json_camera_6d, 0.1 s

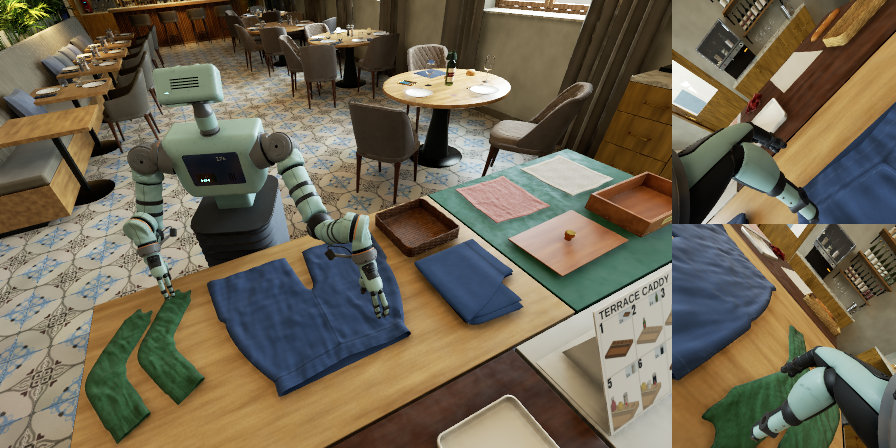R -525 195 1040, 7 78 62, 44 54 -72, 71, tips 13 -2 106, 17 80 107, 3 84 105. L 93 205 861, 8 80 60, -44 -51 74, 76, tips 12 6 104, 17 -81 107, 4 -85 105. Base. Camera 853, -6 -78 -62
{"right": {"position": [-0.525, 0.195, 1.040], "rotation": [0.895, -0.321, 0.309, 0.441, 0.536, -0.720], "gripper": 0.071, "thumb": [0.013, -0.002, 0.106], "index": [0.017, 0.080, 0.107], "middle": [0.003, 0.084, 0.105]}, "left": {"position": [0.093, 0.205, 0.861], "rotation": [-0.893, 0.324, -0.312, -0.443, -0.512, 0.736], "gripper": 0.076, "thumb": [0.012, 0.006, 0.104], "index": [0.017, -0.081, 0.107], "middle": [0.004, -0.085, 0.105]}, "base": [0.000, 0.000, 0.000]}

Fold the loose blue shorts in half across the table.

{"right": {"position": [-0.513, 0.191, 1.043], "rotation": [0.837, -0.381, 0.392, 0.543, 0.496, -0.678], "gripper": 0.070, "thumb": [0.013, 0.000, 0.106], "index": [0.017, 0.084, 0.106], "middle": [0.003, 0.083, 0.105]}, "left": {"position": [0.065, 0.216, 0.861], "rotation": [-0.932, 0.274, -0.239, -0.355, -0.543, 0.761], "gripper": 0.066, "thumb": [0.012, 0.000, 0.106], "index": [0.017, -0.081, 0.106], "middle": [0.004, -0.082, 0.105]}, "base": [0.000, 0.000, 0.000]}
